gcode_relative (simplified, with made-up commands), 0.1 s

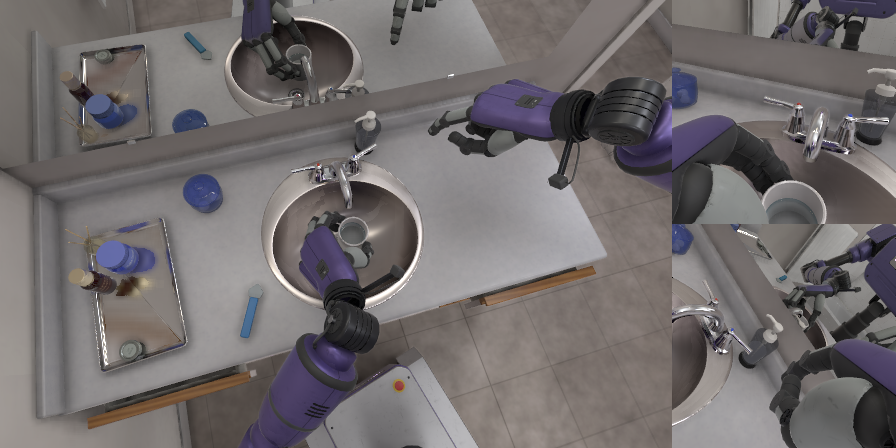R 741 -474 189, 2 -7 -100, 96 26 0, 0, tips 57 137 165, 50 193 212, 10 71 112, -17 65 102, -38 65 95. L 750 -141 4, 22 -60 -77, -94 -35 0, 73, tips 26 -31 218, 42 -130 219, 11 -130 219, -18 -75 98, -39 -73 89. Camera 523 83 963, 27 -20 -94, -50 -86 4

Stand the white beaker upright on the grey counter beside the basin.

T1 G91 G1 X-3.9 Y-14.2 Z5.7
T2 G91 G1 X-7.4 Y-2.3 Z8.3 A0.0 B0.0 C0.0 S58.5
